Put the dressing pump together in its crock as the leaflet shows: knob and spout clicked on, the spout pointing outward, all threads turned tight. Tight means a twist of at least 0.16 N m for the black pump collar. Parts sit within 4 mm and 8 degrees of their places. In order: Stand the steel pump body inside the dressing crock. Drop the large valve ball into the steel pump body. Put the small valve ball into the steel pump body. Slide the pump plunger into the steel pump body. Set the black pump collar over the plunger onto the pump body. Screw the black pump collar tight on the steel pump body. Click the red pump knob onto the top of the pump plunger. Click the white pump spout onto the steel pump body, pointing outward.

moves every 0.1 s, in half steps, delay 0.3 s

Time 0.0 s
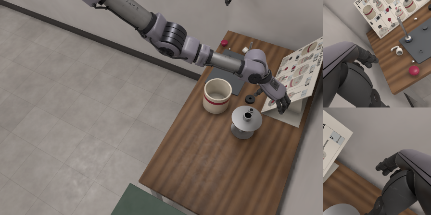C558 R596738398500600500587500451096t515488623i526605624m505606625r484606622l460602603e497661411 L565750578500600500413500549096t515512623i526395624m505394625r484394622l460398603e491644585

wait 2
Lr501511501l500502501
Lr504542494l505524507
Lr505563467l511553495
Lr503550447l512560467
Lr501522458l507538454
Lr500504480l501510466
Lr500501493l499498485
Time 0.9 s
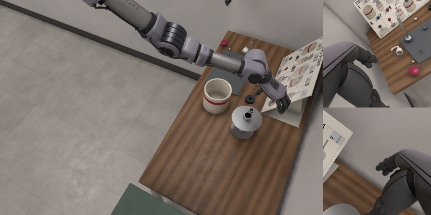C558 R596738398500600500587500451096t515488623i526605624m505606625r484606622l460602603e497661411 L564750578500600500413500549096t515512623i526395624m505394625r489450602l469440606e491644585

Lr500499495l500499494
R498496485497502497500 L497504484500496500500t500497501i500503501m500504500r500499496
R498488460494506492500 L492510460500492500500t500493501i499507501m500507500
R491478434492510487500 L483512432501484498500t500490501i499510501m500510500l500500499
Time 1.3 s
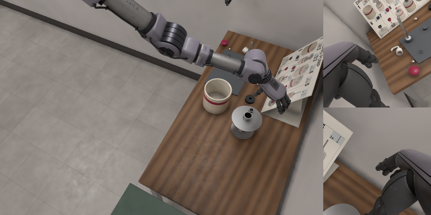C558 R596738398500600500587500451096t515488623i526605624m505606625r484606622l460602603e497661411 L565750578500600500413500549096t515512623i526395624m505394625r489461569l473462562e491644585

R488470419488512484500 L479508412501478498500t500489500i499510500m500511500
R481466414484512483500 L474500402500476500500t500490500i499510500m500511500
R477458413484512483500 L475490398500474500500t500490500i499510500m500511500
R471454418483512482500 L477478405500472500500t500489500i499510500m500511500
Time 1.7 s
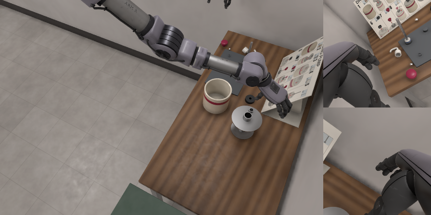C558 R595734388507600495584492447096t515488623i526605624m505606625r484606622l460602603e491666409 L562752567501600500409501541085t515503624i525404626m505403625r489460566l473463560e484647582

R468450421483512482500 L478470418499472502500t500489500i499510500m500511500
R464446428483510482500 L483472447499480502500t500493500i500501500m500503500
R461440431482510484500 L493486477t501476497i499510499m500511498r500500498l500500498
R458438441480508483500 Lt499500500i500502500m500502500r500499500l500501500
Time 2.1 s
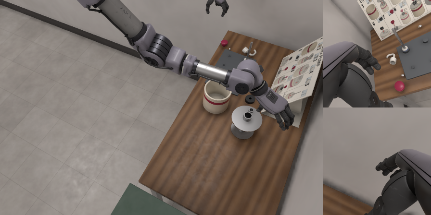C558 R590725370519597482577474442096t515488623i526605624m505606625r484606622l460602603e481672408 L557749547501600500402501522059t515490624i524417626m505417625r489460566l473462560e473652576

R454436446480506483500 Lt500501500r500500501l500500501
R450432453480506483500 Lt500509501i500498500r500500501l500500501
R450426459480506483500
R449422467479504485500
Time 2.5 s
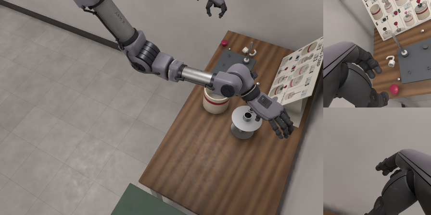C558 R582712355529590468569457442096t515488623i526605624m505606625r484606622l460602603e469678406 L555746542500600500401500516039t515478624i523424626m505424625r489460565l473463559e471652575

R448418473479502485500
R445418481479502485500
R447420490479502485500
R446418498480500483500
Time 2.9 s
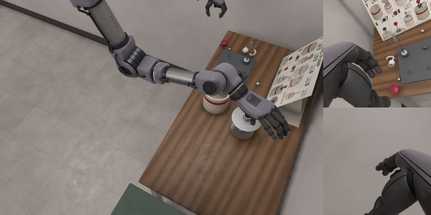C558 R571695347538581454562441447096t515488623i526605624m505606625r484606622l460602603e458681405 L555746542500600500401500516047t515484624i523422625m505423625r489460566l473463560e471652575

R447416502479498485500
R447414509481498486500
R449418516481498486500
R449420522481496486500
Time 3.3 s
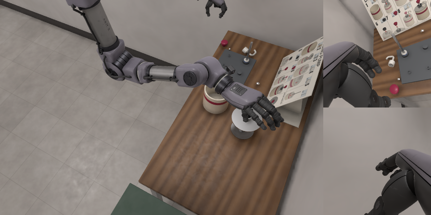C558 R560677345546568443554427457096t515488623i526605624m505606625r484606622l460602603e446683404 L555746542500600500401500516047t515484624i523422625m505423625r489460566l473463560e471652575

R448420526481496486500
R456430526485496489500
R466446523488496490500
R478466516
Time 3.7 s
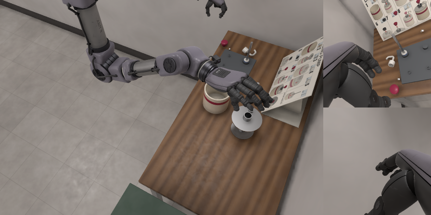C558 R549659348554555436547417469096t515488623i526605624m505606625r484606622l460602603e435683404 L555746542500600500401500516047t515484624i523422625m505423625r489460566l473463560e471652575

R489486507497500497500
R499498502498500499500
hold
hold
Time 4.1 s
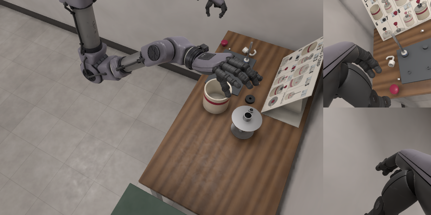C558 R542648352558547434543413476096t515488623i526605624m505606625r484606622l460602603e430683404 L555747542500600500401500516047t515484624i523422625m505423625r489460566l473463560e471652575

B498496494
B494488480
R499500497 B489477462
B485467447
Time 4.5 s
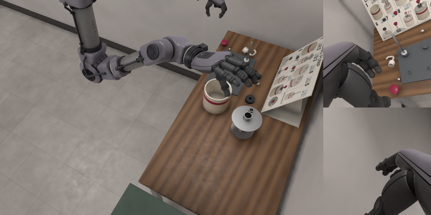C558 R542648352558546433543413477096t515488623i526605624m505606625r484606622l460602603e429683404 L555746542500600500401500516047t515484624i523422625m505423625r489460566l473463560e471652574

B482463439
B482463439
B485469449
B490478464
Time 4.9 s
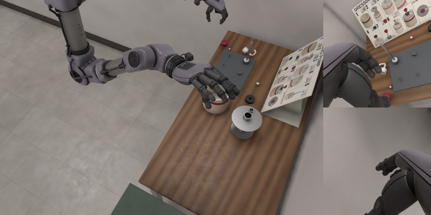C558 R519648336550546427539413472096t515488623i526605624m505606625r484606622l460602603e409683400 L554746523500600500404500528047t515484624i523422625m505422625r489460566l473463560e475652564

B495490483
hold
hold
hold
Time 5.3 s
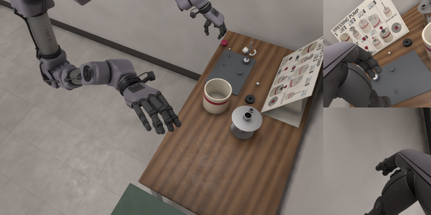C558 R489648321540546421535413467096t515488623i526605624m505606625r484606622l460602603e393682399 L549747502500600500409500541047t515484624i523422625m505422625r489460566l473463560e476652555

hold
hold
R500502500 L500502500
R500510500e500510500 L500510500e500510500
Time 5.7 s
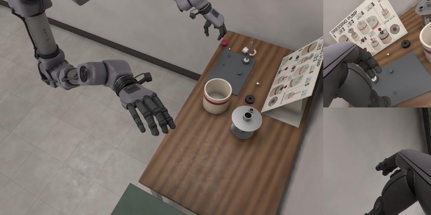C558 R490648322540546421535413467096t515488623i526605624m505606625r484606622l460602603e394683400 L550746503500600500409500540047t515484624i523422625m505422625r489460566l473463560e476652555

R500520500e500522500 L500520500e500520500
R500532500e501534498 L500532500e501532503
R500540500e500540500 L500540500e500542500
R500552500e499544504 L500550500e497550495
R500554500e498544506 L500554500e496552492
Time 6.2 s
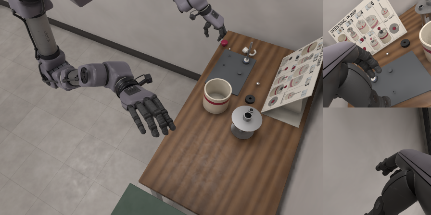C558 R490651322540546421535413467096t515488623i526605624m505606625r484606622l460602603e394686400 L550750503500600500409500540047t515484624i523422625m505422625r489460566l473463560e476656555

R500548500e499544504 L500548500e499548496
R500540500e500542500 L501542498e500542500
R500540500e500542500 L500540500e500542500
R500542500e500542500 L500542500e500542500
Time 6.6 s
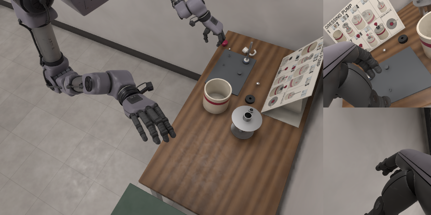C558 R490662322540546421535413467096t515488623i526605624m505606625r484606622l460602603e393696401 L550760503500600500408500540047t515484624i523422625m505422625r489460566l473463560e476667554

R500544500e499542502 L500544500e500544500
R500542500e500542500 L500542500e502542501
R500542500e500542500 L500542500e500542500
R500540500e501542498 L500538500e501540503
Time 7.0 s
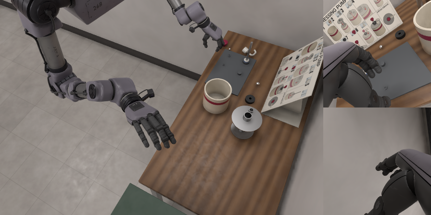C558 R490671322540546421535413467096t515488623i526605624m505606625r484606622l460602603e393705401 L550769503500600500409500540047t515484624i523422625m505422625r489460566l473463560e476676554

R500544500e500542500 L500542500e500542500
R500542500e500542500 L500542500e500542500
R500544500e500542500 L500544500e500544500
R500540500e501542498 L500540500e502540501
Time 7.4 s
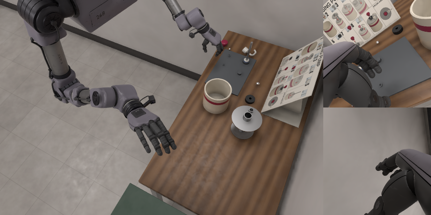C558 R490680322540546421535413467096t515488623i526605624m505606625r484606622l460602603e393714401 L550778502500600500409500540047t515484624i523422625m505422625r489460566l473463560e476685554

R500540500e501542498 L500542500e502542501
R500540500e501542498 L500540500e500542500
R500538500e501542498 L500538500e501538503
R500530500e502542492 L500530500e505532510
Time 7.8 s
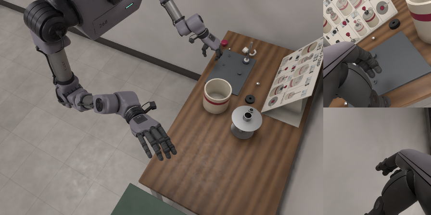C558 R490689322540546421535413467096t515488623i526605624m505606625r484606622l460602603e393723401 L550787503500600500409500540047t515484624i523422625m505422625r489460566l473463560e476694554

R500516500e502528492 L500516500e504518508
hold
R500500500
hold
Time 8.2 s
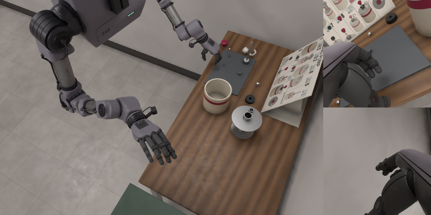C558 R490696322540546421535413467096t515488623i526605624m505606625r484606622l460602603e394731400 L550794503500600500409500540047t515484624i523422625m505422625r489460566l473463560e476700556

hold
L508486482500504500500
L515468459500508500500
L522450436500512500500
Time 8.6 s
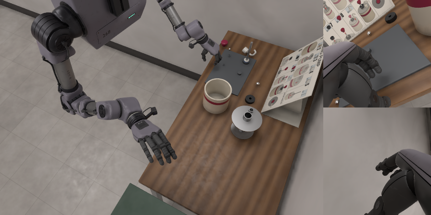C558 R490696322540546421535413467096t515488623i526605624m505606625r484606622l460602603e394731400 L550794503500600500409500540047t515484624i523422625m505422625r489460566l473463560e476700555

L525442426500516500500
L529436421500518500500
L529436419500516500500
L526438422500516500500
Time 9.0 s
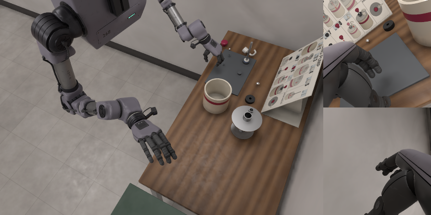C558 R490696322540546421535413467096t515488623i526605624m505606625r484606622l460602603e394731400 L553787493500600500411500546047t515484624i523422625m505422625r489460566l473463560e480702554

L525438420500516500500
L530442417500516500500
L531450415500516500500
L533462408500516500500
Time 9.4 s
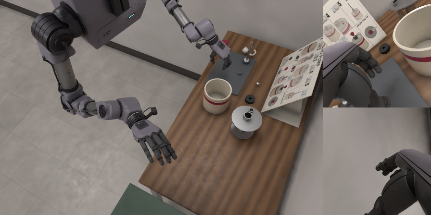C558 R490696322540546421535413467096t515488623i526605624m505606625r484606622l460602603e394731400 L559773476500600500418500557047t515484624i523422625m505422625r489460566l473463560e486708548

L532478403500516500500
L533490399500518500500
L533496399500518500500
L535500402500516500500
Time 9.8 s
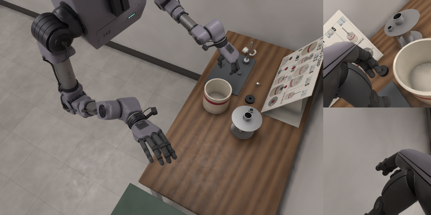C558 R490696322540546421535413467096t515488623i526605624m505606625r484606622l460602603e394731400 L565764457500600500425500566047t515484624i523422625m505422625r489460566l473463560e491722529

L535500400500516500500
L535500400500516500500
L535498402500516500500
L533500399498516499500
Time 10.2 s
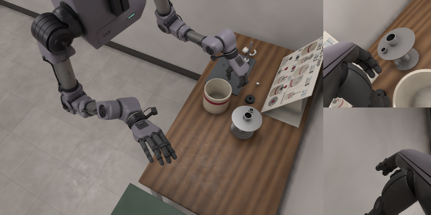C558 R490696322540546421535413467096t515488623i526605624m505606625r484606622l460602603e394731400 L572763436500600500434500575047t515484624i523422625m505422625r489460566l473463560e495730501

L532500403498514499500
L527500420500512500500
L521498439501510498500
L512498468
